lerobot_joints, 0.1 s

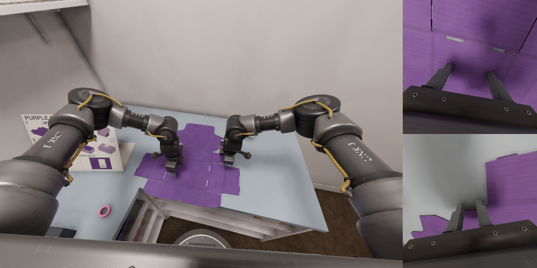R joints 85 12 -116 93 -63 -19 88, 528 -117 18, 22 -4 -98, -97 11 -22, 26. L joints 86 18 -118 103 -62 -10 75, 456 149 15, 0 1 -100, 99 -14 0, 76. Torso joints 768. Base. Head 3 48. Camera 125 2 662, 67 4 -74, 5 -100 0
{"right_j1.pos": 84.9, "right_j2.pos": 11.7, "right_j3.pos": -116.5, "right_j4.pos": 93.3, "right_j5.pos": -63.0, "right_j6.pos": -19.1, "right_j7.pos": 87.6, "right_grip.pos": 24, "left_j1.pos": 85.8, "left_j2.pos": 17.9, "left_j3.pos": -118.4, "left_j4.pos": 102.6, "left_j5.pos": -62.3, "left_j6.pos": -10.1, "left_j7.pos": 75.3, "left_grip.pos": 69, "t1.pos": 767.9, "forward.pos": 0.0, "left.pos": 0.0, "turn_left.pos": 0.0, "pan.pos": 3.0, "tilt.pos": 48.0}

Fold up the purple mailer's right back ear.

{"right_j1.pos": 84.9, "right_j2.pos": 11.0, "right_j3.pos": -115.2, "right_j4.pos": 92.7, "right_j5.pos": -64.8, "right_j6.pos": -18.6, "right_j7.pos": 92.6, "right_grip.pos": 24, "left_j1.pos": 84.3, "left_j2.pos": 17.7, "left_j3.pos": -118.9, "left_j4.pos": 101.1, "left_j5.pos": -60.9, "left_j6.pos": -10.9, "left_j7.pos": 74.0, "left_grip.pos": 69, "t1.pos": 766.7, "forward.pos": 0.0, "left.pos": 0.0, "turn_left.pos": 0.0, "pan.pos": 3.0, "tilt.pos": 48.0}
